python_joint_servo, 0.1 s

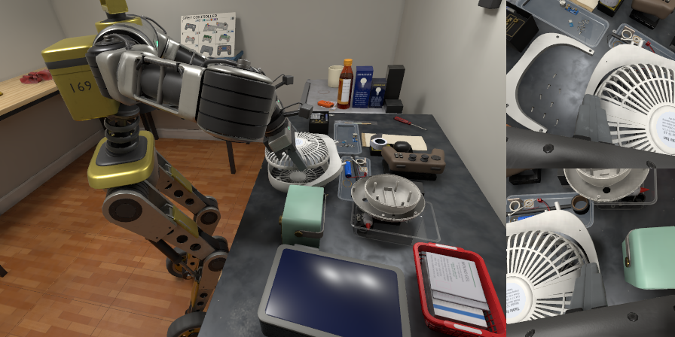R joints 91 60 -115 132 -136 77 102, 401 -252 862, 45 -18 -87, -34 -94 2, 0. L joints 54 6 -76 100 21 -93 -111, 451 -67 862, 57 -9 -82, -19 -98 -2, 0. Torso joints 394. Base. Camera 160 -799 1271, 17 80 -57, 96 -26 -8
right.servo_j([1.580, 1.045, -2.009, 2.295, -2.380, 1.342, 1.785])
right.gripper.move(0.000)
left.servo_j([0.939, 0.098, -1.328, 1.743, 0.369, -1.632, -1.939])
left.gripper.move(0.000)
torso.move(0.394)
base.move(0.000, 0.000, 0.000)

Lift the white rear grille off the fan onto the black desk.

right.servo_j([1.629, 1.065, -1.965, 2.328, -2.307, 1.366, 1.750])
left.servo_j([0.974, 0.081, -1.294, 1.774, 0.411, -1.676, -1.946])
